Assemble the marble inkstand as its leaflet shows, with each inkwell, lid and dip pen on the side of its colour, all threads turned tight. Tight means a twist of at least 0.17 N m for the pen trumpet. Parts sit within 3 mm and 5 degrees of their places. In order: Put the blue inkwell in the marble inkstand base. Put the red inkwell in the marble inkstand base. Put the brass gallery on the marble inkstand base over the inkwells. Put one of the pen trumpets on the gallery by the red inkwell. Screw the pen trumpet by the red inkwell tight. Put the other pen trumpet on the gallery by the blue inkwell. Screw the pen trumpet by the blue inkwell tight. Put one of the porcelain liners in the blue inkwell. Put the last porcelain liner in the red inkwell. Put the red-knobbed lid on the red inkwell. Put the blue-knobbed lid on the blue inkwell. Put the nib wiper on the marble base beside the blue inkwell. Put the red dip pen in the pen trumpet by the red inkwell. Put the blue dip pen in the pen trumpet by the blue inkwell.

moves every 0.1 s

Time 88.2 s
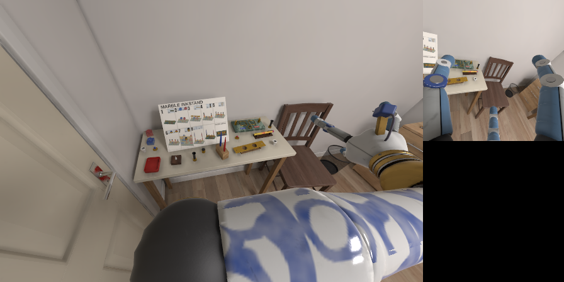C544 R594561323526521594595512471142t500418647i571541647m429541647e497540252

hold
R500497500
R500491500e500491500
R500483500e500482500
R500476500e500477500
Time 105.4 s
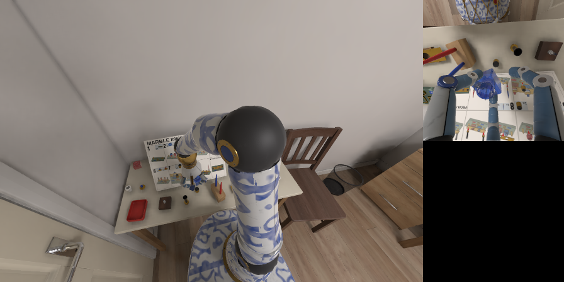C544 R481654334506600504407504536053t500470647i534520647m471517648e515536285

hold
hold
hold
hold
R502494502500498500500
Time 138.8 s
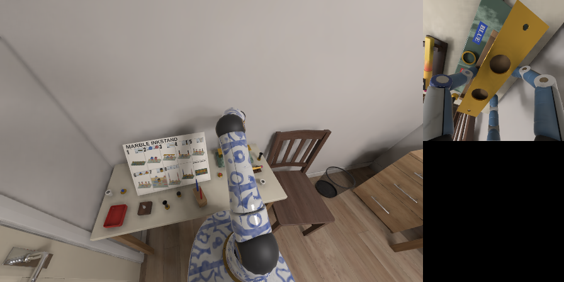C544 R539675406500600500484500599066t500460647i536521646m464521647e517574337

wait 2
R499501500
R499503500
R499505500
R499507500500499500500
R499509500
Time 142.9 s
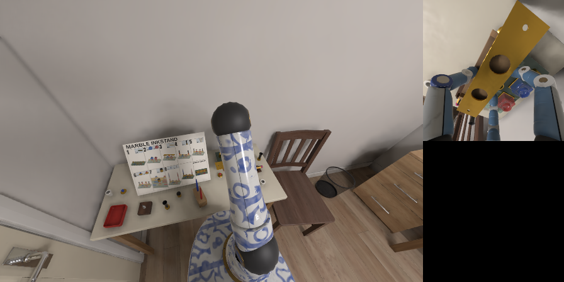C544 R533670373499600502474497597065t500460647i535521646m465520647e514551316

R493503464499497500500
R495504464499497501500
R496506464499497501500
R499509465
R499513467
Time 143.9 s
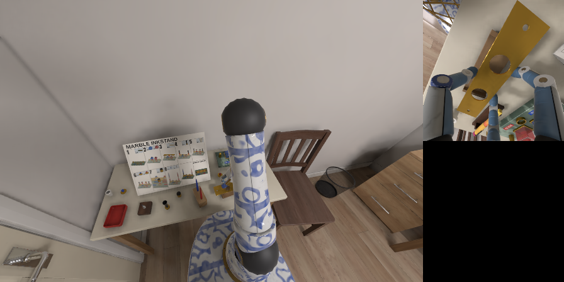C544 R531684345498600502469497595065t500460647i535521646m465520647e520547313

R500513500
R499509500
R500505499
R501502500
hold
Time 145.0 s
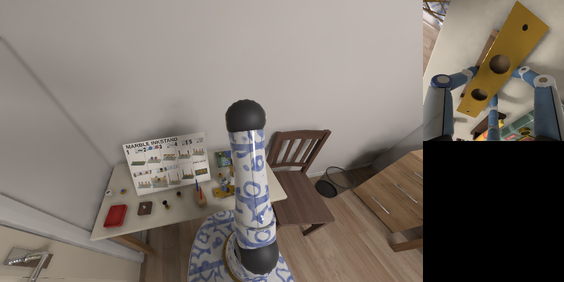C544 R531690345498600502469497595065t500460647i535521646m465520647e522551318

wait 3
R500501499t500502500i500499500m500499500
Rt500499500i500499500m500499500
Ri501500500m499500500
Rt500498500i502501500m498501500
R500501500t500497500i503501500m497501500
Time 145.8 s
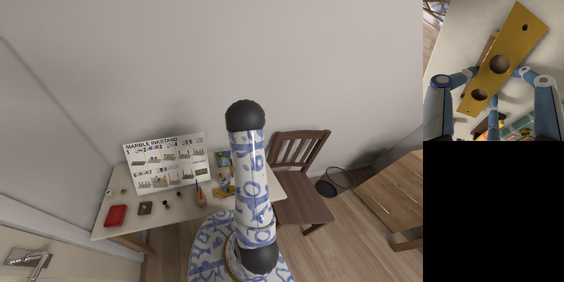C544 R531690345498600502469497595066t500459647i536521647m465521647e522551318

Rt500496500i503502500m496502500
Rt500489500i509504500m491505500
R500500500t500486499i510505500m487507500
R500499500t500486499i507503500m492504500
R500497500t500495499i502501500m497501500
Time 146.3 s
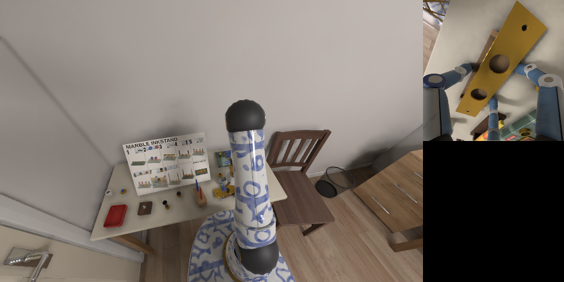C544 R531690345498600502469497595091t500446646i545526647m454527647e522551318

R500496500t500501500
R500496500t500504501
hold
Rt500502500
hold
hold
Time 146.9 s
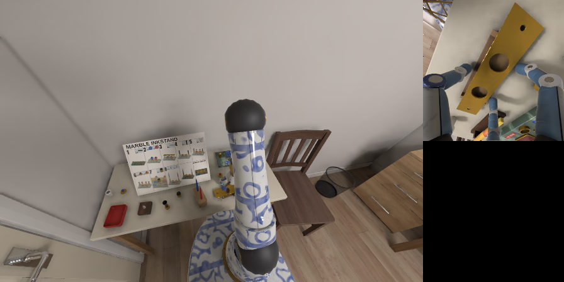C544 R531689345498600502469497595089t500448647i545526647m454526647e521550317

R500501500499500499500
R500502500497500499500
R500503501497501499500
R500503501497501499500
hold
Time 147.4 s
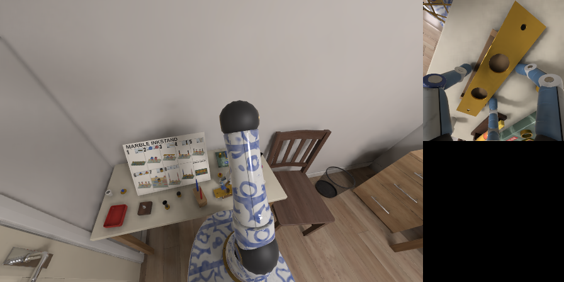C544 R531690345499600499470501595089t500448646i545526647m454526647e518552318

hold
hold
Rt500507500i495497500m505497500
hold
Ri495497500m505497500
Rt500506500i496497500m505497500
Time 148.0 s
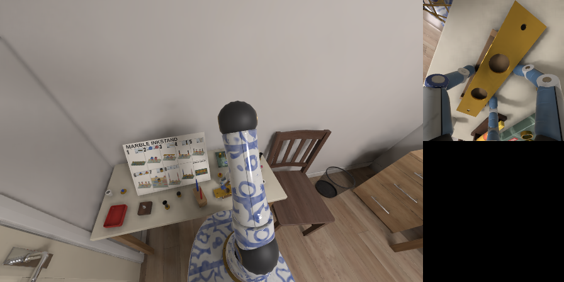C544 R531690345500600498470502595079t500454646i541524647m458524647e518552318

Rt500505500i496497500m505498500
Rt500505500i496498500m505498500
Rt500505500i496498500m504498500
Rt500505500i496498500m504497500
Rt500506499i496497499m504496499
Rt500506499i496496499m504495499
Rt500507499i496495499m503494499
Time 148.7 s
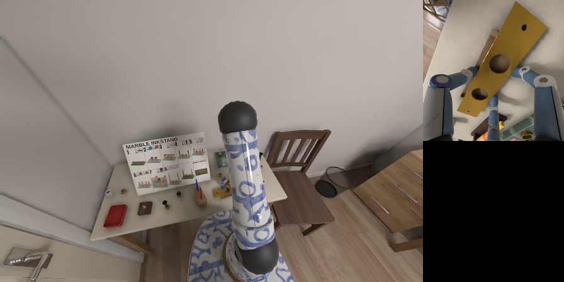C544 R531690345500600498470502595066t500460647i535521647m465521647e518552318

Rt500507499i497495499
R500499500t500508498i498494499m503494499
R500496500
R500492500
R500490500
R500491500
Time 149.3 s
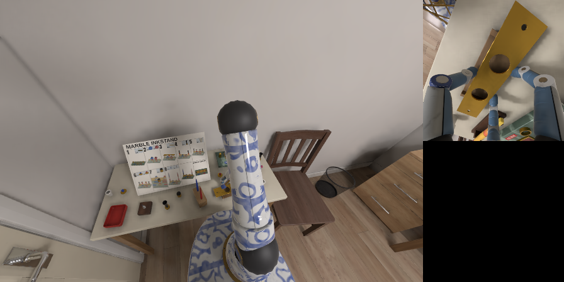C544 R531688345500600498470502595065t500460647i535520646m465520647e517551316

R500494499
hold
R500498500
hold
hold
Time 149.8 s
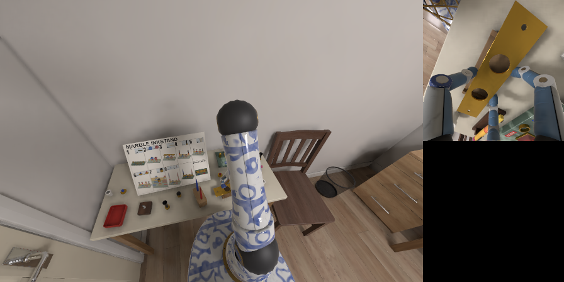C544 R531686345500600498470502595065t500460647i535520646m465520647e517550315

hold
R501495502
R501489507500501500500
R502480519500502500500e490498493
R504475533500503500500
R506475546500504499500
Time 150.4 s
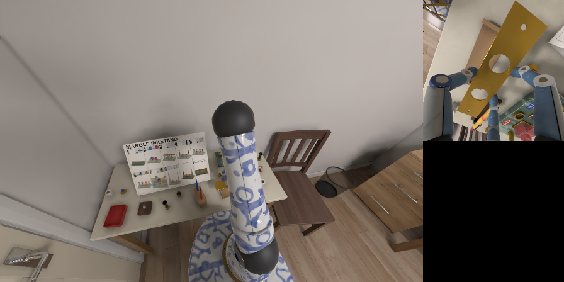C544 R532679353499600498472502596065t500460647i535520646m465520647e514549313

R508479555501504499500
R508484561501504500500
R508488563501504500500
R508493562502504500500
R507497561502504499500
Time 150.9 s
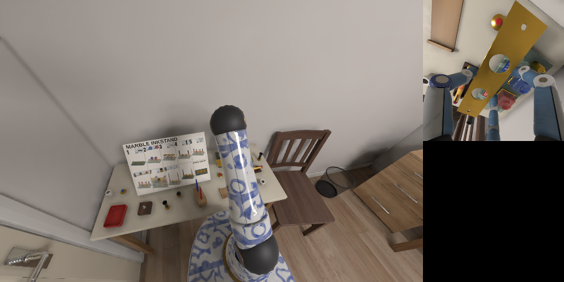C544 R536671385500600498480502598065t500460647i535520646m465520647e513559325

R507503556
R506509547502502500500
R504510531e505526519
R501509515
R500505505
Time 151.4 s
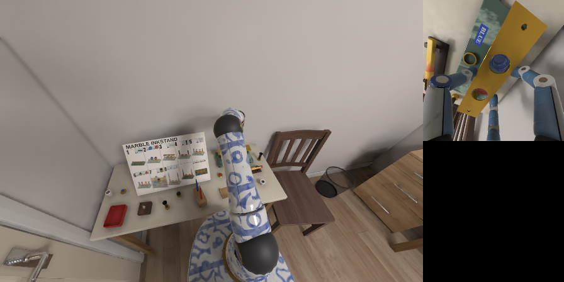C544 R538675405500600499483501599065t500460647i535520646m465520647e516574337

hold
hold
hold
hold
hold
R500500500499500500500
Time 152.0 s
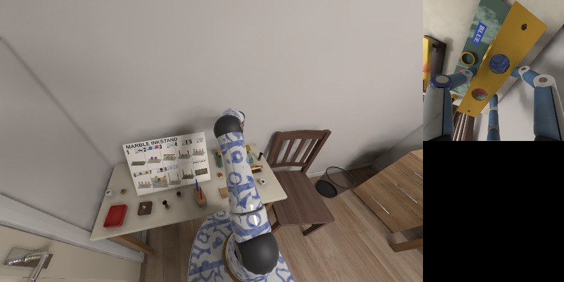C544 R538676406500600500483500599065t500460647i535520646m465520647e516575337

R501501500498500501500
R501503501497500501500
R501504500
R500505500498501500500
R500504500
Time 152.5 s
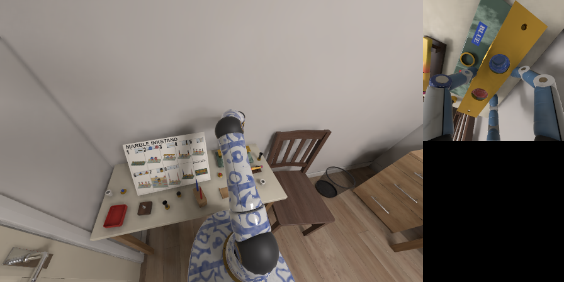C544 R538678406499600496484503599065t500460647i535520646m465520647e517578339

R500502500500500500500
R500500500
hold
R500499500
hold
hold
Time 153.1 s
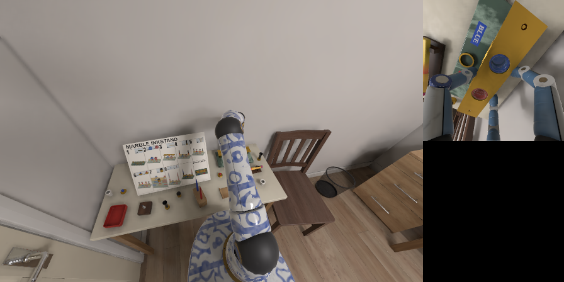C544 R538679406499600496484503599065t500460647i535520646m465520647e517578339

R500500500
R500501500
R500503500
R500504499
R500504500
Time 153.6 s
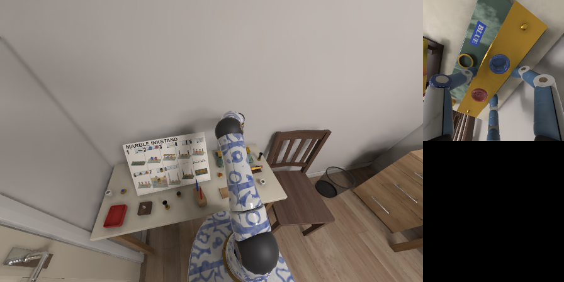C544 R538680406499600496484503599065t500460647i535520646m465520647e517579340

R500502500
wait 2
R500500500t500504500i499498500m501497500
Rt500499500i500499500m500499500
Ri501500500m499501500
Rt500498500i502501500m498501500
Rt500498500i503501500m497501500
Rt500497500i503502500m497501500
Rt500494500i507504500m494503500
Ri506503500
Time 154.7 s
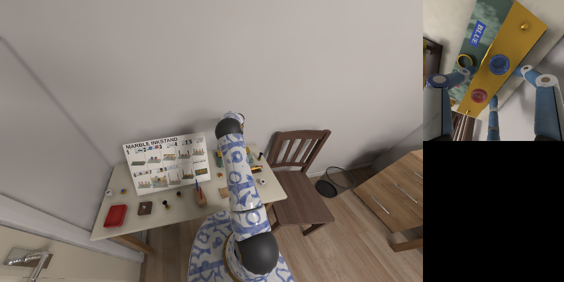C544 R538681406499600496484503599076t500454647i540523646m461523647e517579340

Ri504502500
Rm498501500
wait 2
R500499500
R500496500
R500490499
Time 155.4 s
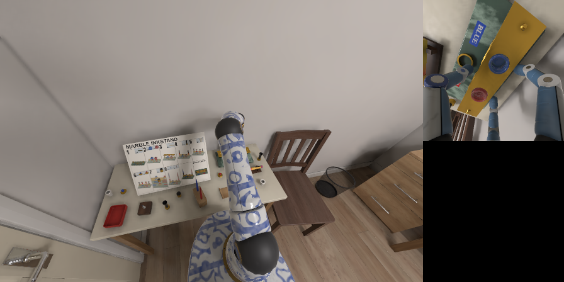C544 R538680406499600496484503599081t500452647i542524646m458524647e517579340

R500483499
R500481500
R500483500
R500490500
R500495500
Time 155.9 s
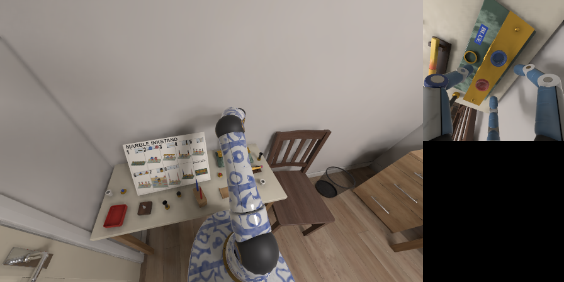C544 R538672406499600497484503599081t500452647i542524646m458524647e517575338

hold
hold
hold
R503497499500497500500t500506500i495497500m505497500
R508494498500491500500t500511500i490494500m510494500
R520490496500481501500t500512500i490494500m510494500
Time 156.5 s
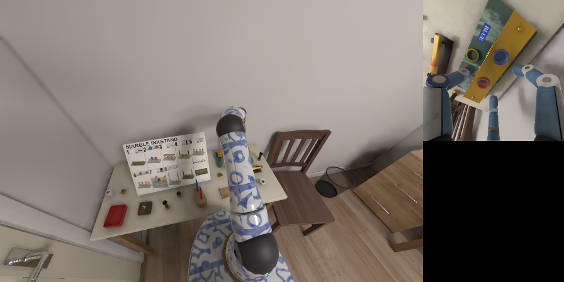C544 R540671406499600497478503597073t500456647i539522646m462522647e518574337

R534487494501471501500t500512500i490494500m510494500
R547489491501461501500t500513500i490494500m511494500e528488495
R555493488501455500500t500513500i490494500m511494500
R559498489501454500500t500506500i490494500m509495500
R558503489501458500500t500505500i496498500m505497500
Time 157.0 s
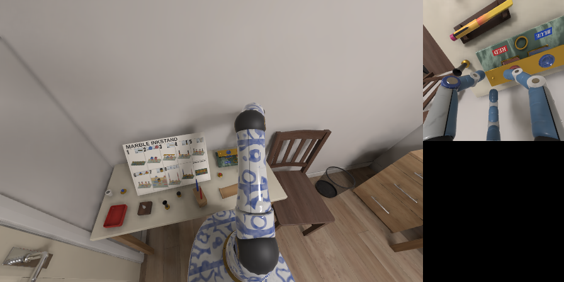C544 R564667401499600499420500560037t500475647i524514647m477514647e534568335

R551509490501467499500i496498500m503498500
R540513492500479499500t500505498i497498498m504497498
R524513495500490500500t500501500i498499500m501499500
R512509498500497500500
R504505499
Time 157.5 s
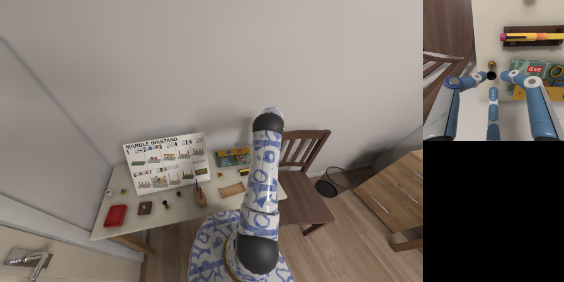C544 R582672398499600500404499529030t500478647i520511646m481511646e547571335

hold
hold
hold
hold
R500505501
R500512502500500501500
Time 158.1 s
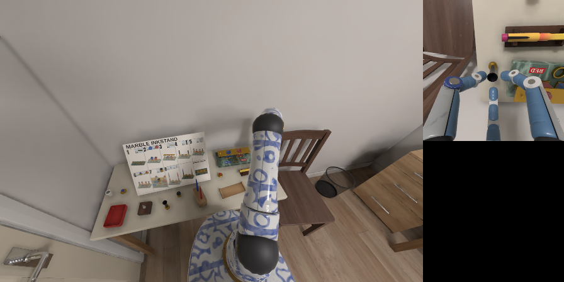C544 R582674398500600500404500529030t500477647i520511647m480511647e547572336

R500520501
R500523500
R500518500
R500511500
R500505500
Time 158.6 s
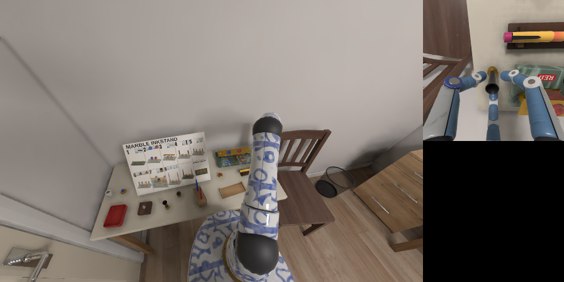C544 R582683398499600500404499529030t500477647i520511647m480511647e549577338

hold
R500500500
hold
Rt500504500i498499500m503498500
Rt500506500i496498500m505497500
Rt500506500i496498500
Rt500506500i496498500m505497500
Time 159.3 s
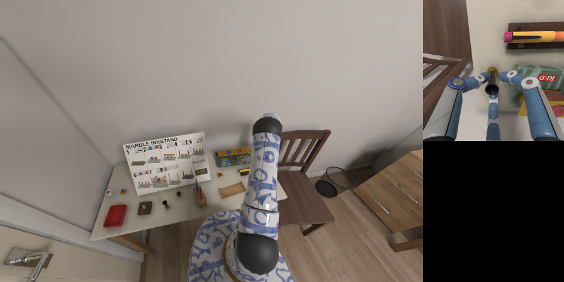C544 R582683398499600500404499530021t500483647i517510647m484509647e549577338

Rt500506500i496498500m505497500
Rt500506500i496497500m505497500
Ri496497500m505497500
Rt500500499i495497500m501500499
Rt500504498i497499498m504498497
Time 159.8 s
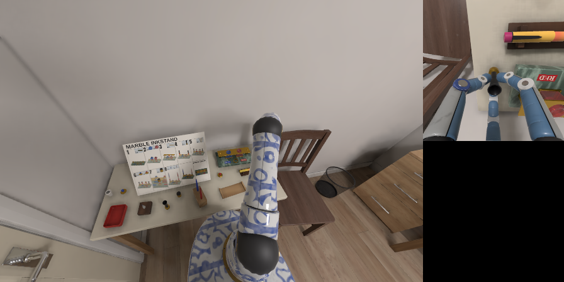C544 R582683398499600500404499530013t500487647i513507648m487507648e549577338

Rt500507496i493497496m508495495
Rt500510496i491495495m512493494
Rt500507497i493496496m510494496
R500498500500499500500
R500494500500498500500i492496496
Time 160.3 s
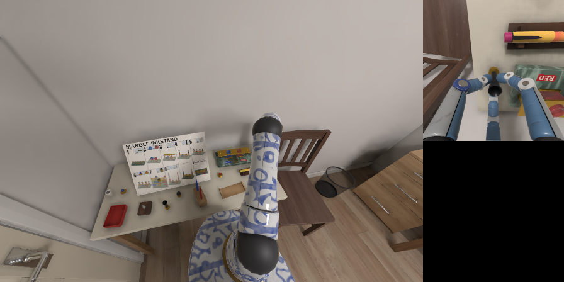C544 R582683398499600500404499529010t500489647i513507646m488507647e549577338

R499487500500494500500m509495495
R497478501500482500500
R494472503500470500500e498486492
R488471506500458500500
R482473509500450499500t500508496i491495495m511494494
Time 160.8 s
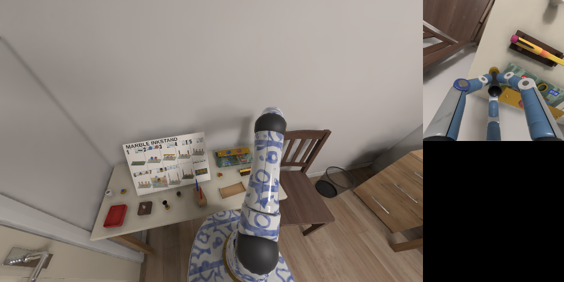C544 R578670400499600500402499479010t500489647i513507646m488507647e548571335

R478477511500448499500i490494494m512493493
R473482512499451500500t500509496i489494494
R471489513499462500500
R472495514500474500500
R478500510500487500500
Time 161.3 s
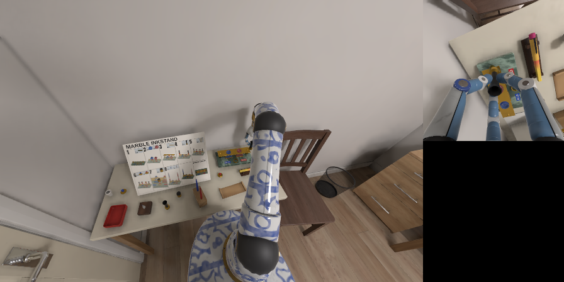C544 R565664407500600500439500421010t500489647i513507646m489506647e547569334

R487503506500496500500
R494503502t500506497i493496496m509495495
hold
hold
hold
hold
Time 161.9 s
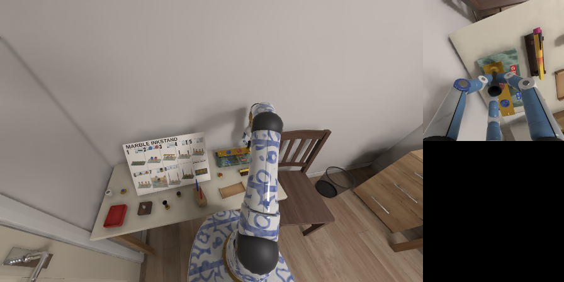C544 R562665408500600500440500420010t500489647i513507646m489507647e545570335

R501500501500500501500
R501501501500500502500
R501503501500500502500
R501504501499500502500
R501505501499500502500
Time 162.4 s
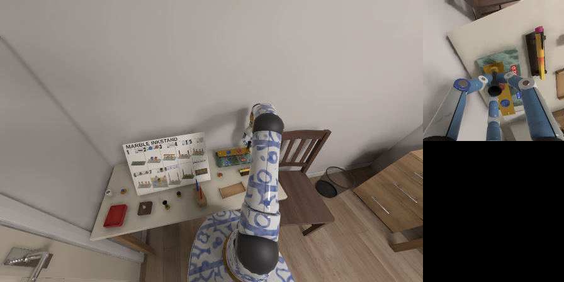C544 R562666408497600499440497420010t500489647i513507646m489507647e547572336

R501506501
R500506500
R499504500
R500502500
hold
hold
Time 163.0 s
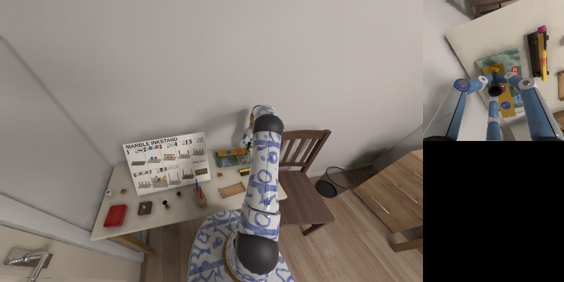C544 R562668408496600499440497420010t500489647i513507646m489507647e547573336

R499500499500522499500
R498500498499545497500i491496496m510493494e482498502
R498500498499554498500t500507497i490496496
R498500499499554499500t500509496i488497495m511492494
R499500499499555500500m511493494
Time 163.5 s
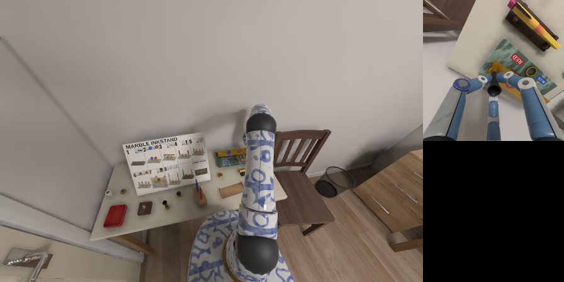C544 R562668408498600499402498479010t500488647i513506646m489506646e541573337

R498500499499555499500t500510495
R498500500499555499500
R498500500500555500500e485504504
R498500500500554500500
R498500500500554500500
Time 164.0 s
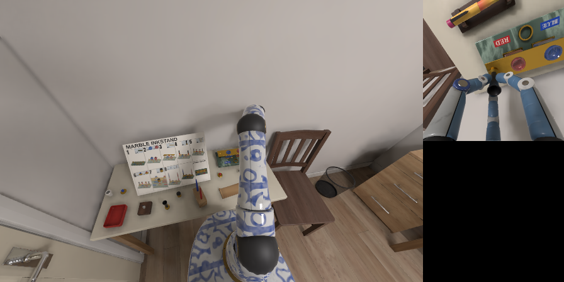C544 R562669408498600499430500571010t500488647i513506646m489506647e534575339

R498500500500555500500
R498500501500555499500
R498500501499555499500
R498500501500555500500
R498500501500555500500e488508503
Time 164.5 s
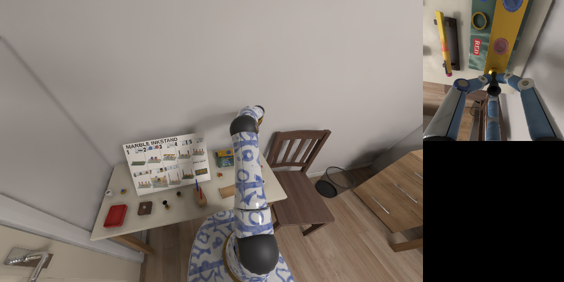C544 R562669407499600498524502597010t500488647i512507646m488506647e529577340

R498499501500555500500
R498500501500554499500
R499500501500551499500
R499499501500533500500
R500500501500512500500
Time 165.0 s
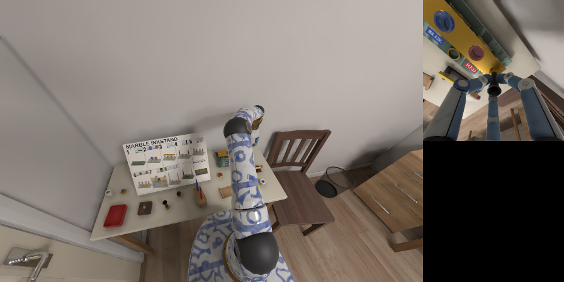C544 R562668407498600498590502544010t500489647i512507646m488506647e525580341

hold
Ri491495495m513493492
R500500501501496500500t500507497i493496497m510495495
R500500500503476499500t500502499i498499499m504498498
R500500500504455498500t500499500i500501500m500501500e500486493
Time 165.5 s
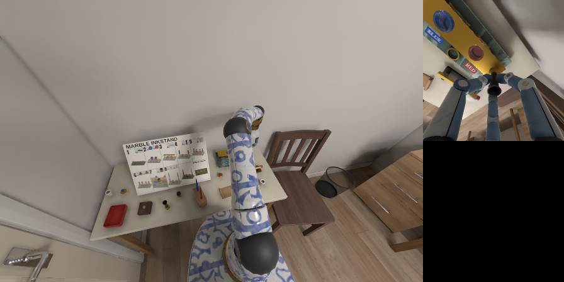C544 R562669408499600500585501553011t500489647i512508646m487505647e524579341

R500500500505444497500t500499500i502501500m499501500
R500501500505443496500t500498500m499502500
R500501499505444494500i503501500m499502500
R500500499504443493500t500494499i505503500m497504499e506484490
R500500499504444492500t500493499i504502500
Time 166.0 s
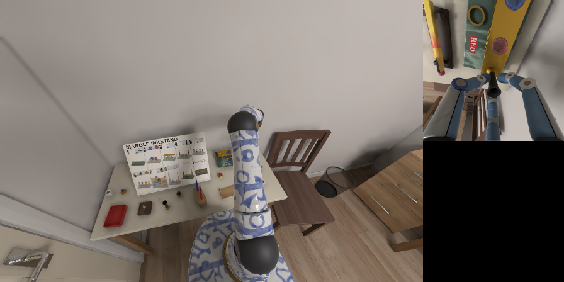C544 R562669408502599511498489599018t500484647i514509646m484508647e527570336

R500500499504444490500i503501500
R500500499503445489500t500498500m499501500
R499500499502444488500
R500500499502445487500t500501500
R500500499502448486500
